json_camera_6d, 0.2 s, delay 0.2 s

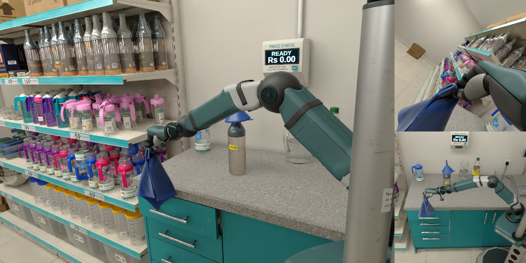R -178 68 1102, -32 74 59, -63 -63 46, 0, tips 14 39 125, 21 53 126, 4 49 125. Camera 1449, -6 -96 -26
{"arm": {"position": [-0.178, 0.068, 1.102], "rotation": [-0.711, 0.225, -0.666, -0.628, -0.630, 0.457], "gripper": 0.000, "thumb": [0.014, 0.039, 0.125], "index": [0.021, 0.053, 0.126], "middle": [0.004, 0.049, 0.125]}}

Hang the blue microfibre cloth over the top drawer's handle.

{"arm": {"position": [-0.172, 0.067, 1.112], "rotation": [-0.723, 0.223, -0.654, -0.618, -0.633, 0.467], "gripper": 0.000, "thumb": [0.021, 0.081, 0.100], "index": [0.018, 0.022, 0.109], "middle": [0.005, 0.036, 0.117]}}
